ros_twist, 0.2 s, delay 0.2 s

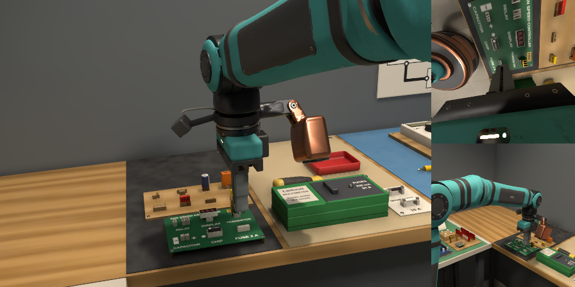R 668 -130 61, 0 0 -100, 94 -34 0, 3. Camera 126 219 391, 82 -47 -33, -51 -86 -6

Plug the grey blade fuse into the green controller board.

twist: {linear: {x: 0.001, y: -0.002, z: -0.007}, angular: {x: 0.01, y: 0.01, z: -0.05}}
gripper: {position: 0.000}
